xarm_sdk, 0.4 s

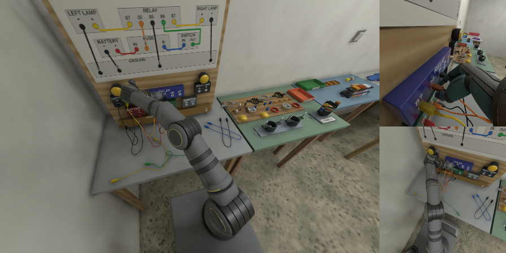R 659 161 222, 64 1 -77, 1 -100 0, 7, tips 9 27 104, 12 56 106, 6 38 54. Base. Head -15 48. Camera 17 139 669, 65 -17 -74, -26 -97 0
arm.set_servo_cartesian([658.8, 160.5, 221.7, 179.7, -39.7, 1.0])
arm.set_gripper_position(77)
arm.move_thumb(8.6, 26.8, 104.2)
arm.move_index(12.4, 55.8, 106.0)
arm.move_middle(5.8, 37.5, 53.5)
base.move(0.0, 0.0, 0.0)
head.move(-14.9, 48.1)

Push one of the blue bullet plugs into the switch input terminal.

arm.set_servo_cartesian([598.4, 143.7, 244.6, 180.1, -40.4, 5.9])
arm.set_gripper_position(320)
arm.move_thumb(11.6, 9.8, 104.2)
arm.move_index(12.4, 68.8, 105.0)
arm.move_middle(4.8, 36.6, 61.6)
base.move(-0.2, -0.1, 0.0)
head.move(-14.8, 48.0)
